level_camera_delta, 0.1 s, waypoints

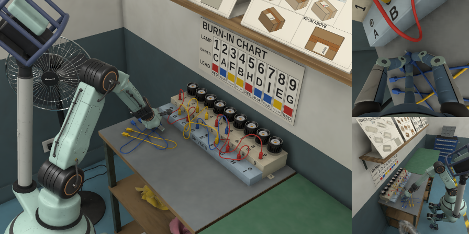R -82 1144 1570, 24 78 58, -30 63 -72, 6, tips 0 -8 144, 13 4 145, -11 3 145. Base. Camera 1161, 0 57 82, 100 0 0

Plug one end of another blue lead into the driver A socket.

R499502500500500500497t500513493i476491485m523492485 B499500500
